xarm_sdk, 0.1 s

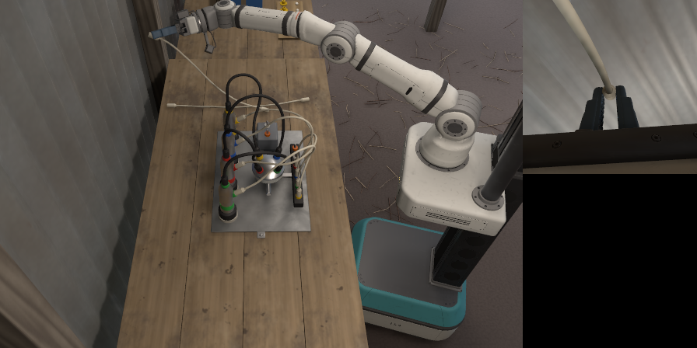R 977 35 1221, 78 62 -7, -51 71 49, 14. Base. Camera 332 1122 2057, 18 -61 -77, -96 -28 0
arm.set_servo_cartesian([977.0, 35.3, 1220.8, 98.4, 60.5, 135.4])
arm.set_gripper_position(106)
base.move(0.0, 0.0, 0.0)

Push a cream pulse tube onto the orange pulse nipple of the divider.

arm.set_servo_cartesian([956.4, 33.2, 1259.8, 88.3, 53.8, 130.5])
arm.set_gripper_position(0)
base.move(0.2, 0.0, 0.0)
